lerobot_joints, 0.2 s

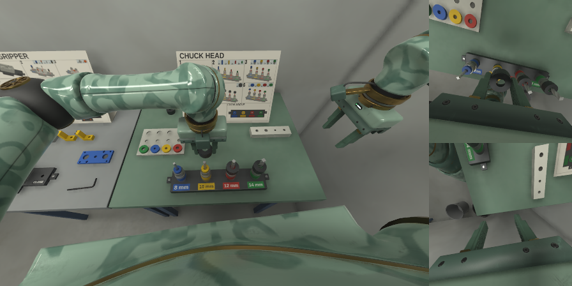R joints 71 88 -60 131 -126 117 95, 321 -378 215, 0 0 -100, 100 -1 0, 58. L joints 88 12 -86 113 123 -117 136, 339 -8 176, 1 0 -100, -7 -100 0, 41. Torso joints 378. Base. Camera 122 -8 542, 54 -7 -84, -12 -99 0
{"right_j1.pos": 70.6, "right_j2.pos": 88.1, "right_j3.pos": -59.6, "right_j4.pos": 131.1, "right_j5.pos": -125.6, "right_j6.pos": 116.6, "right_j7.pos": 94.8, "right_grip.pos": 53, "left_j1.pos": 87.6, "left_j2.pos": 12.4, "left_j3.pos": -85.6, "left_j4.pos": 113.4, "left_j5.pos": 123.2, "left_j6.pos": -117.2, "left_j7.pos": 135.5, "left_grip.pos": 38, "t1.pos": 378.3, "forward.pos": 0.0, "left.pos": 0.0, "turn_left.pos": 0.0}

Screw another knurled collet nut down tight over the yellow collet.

{"right_j1.pos": 70.7, "right_j2.pos": 88.0, "right_j3.pos": -59.6, "right_j4.pos": 131.1, "right_j5.pos": -125.7, "right_j6.pos": 116.6, "right_j7.pos": 94.8, "right_grip.pos": 53, "left_j1.pos": 87.8, "left_j2.pos": 13.5, "left_j3.pos": -85.7, "left_j4.pos": 114.7, "left_j5.pos": 123.6, "left_j6.pos": -116.9, "left_j7.pos": 135.7, "left_grip.pos": 28, "t1.pos": 378.3, "forward.pos": 0.0, "left.pos": 0.0, "turn_left.pos": 0.0}
